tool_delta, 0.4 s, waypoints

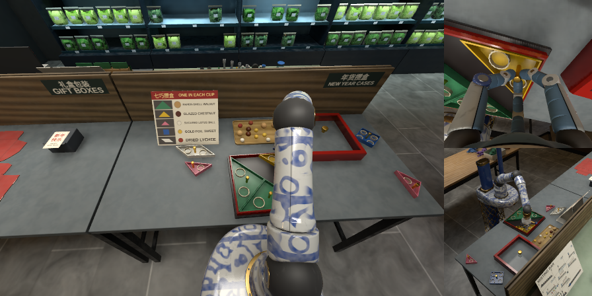R 293 694 551, -5 99 -13, 98 3 -20, 9, tips 0 -13 145, 10 6 145, -10 6 145. Base. Camera 750, 0 76 65, 100 0 0

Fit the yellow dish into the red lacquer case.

R500500497500500500503t500498500i502501500m498501500 B500500500
